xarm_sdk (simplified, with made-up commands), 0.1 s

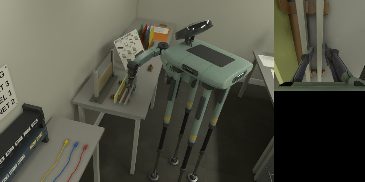R 507 163 29, 0 0 -100, -83 -56 0, 35. Base. Camera -634 1243 1188, 57 -57 -59, -67 -74 8
arm.set_servo_cartesian([506.8, 163.2, 29.2, -179.9, -0.3, -56.0])
arm.set_gripper_position(246)
base.move(0.0, 0.0, 0.0)

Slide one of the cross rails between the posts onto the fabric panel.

arm.set_servo_cartesian([506.9, 163.3, 29.1, -179.6, 0.0, -56.1])
arm.set_gripper_position(55)
base.move(-0.1, 0.1, 0.0)
